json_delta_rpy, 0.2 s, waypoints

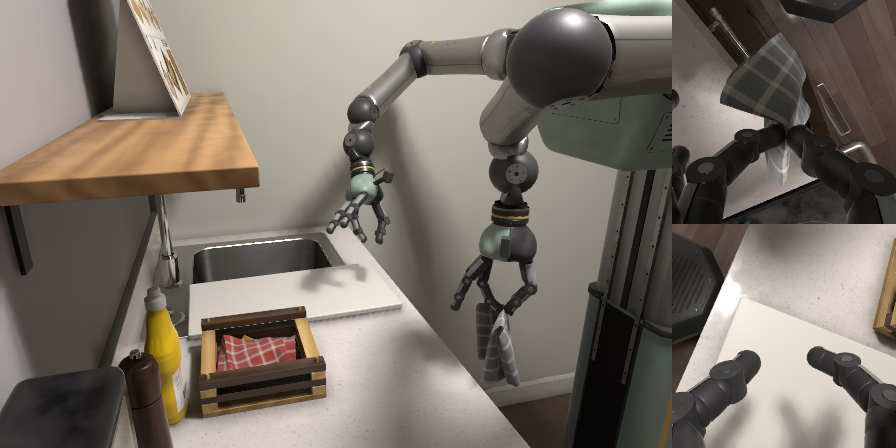R 440 -240 1065, 5 59 -81, 87 37 32, 32, tips 0 -26 145, 23 102 129, 0 24 147, -23 102 129. L 308 96 1046, 4 11 -99, -79 61 4, 0, tips 0 11 145, 23 -78 145, 0 -6 146, -23 -77 145. Base. Camera 774 753 1465, -23 -91 -33, -97 25 -1

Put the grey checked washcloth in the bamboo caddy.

{"right": {"position": {"x": 0.1, "y": -0.3, "z": -0.3}, "grip": 0.25, "thumb": {"thumb_x": 0.0, "thumb_y": 0.2, "thumb_z": 0.0}, "index": {"index_x": 0.0, "index_y": 0.1, "index_z": -0.1}, "middle": {"middle_x": 0.0, "middle_y": 0.3, "middle_z": 0.2}, "ring": {"ring_x": 0.0, "ring_y": 0.1, "ring_z": -0.1}}, "left": {"position": {"x": -3.3, "y": -15.1, "z": -3.9}, "rotation": {"roll": -0.5, "pitch": 0.2, "yaw": -1.1}, "thumb": {"thumb_x": 0.0, "thumb_y": -28.3, "thumb_z": -16.0}, "index": {"index_x": 0.0, "index_y": -0.7, "index_z": -0.1}, "middle": {"middle_x": 0.0, "middle_y": 38.1, "middle_z": -27.8}, "ring": {"ring_x": 0.0, "ring_y": -0.3, "ring_z": -0.4}}}
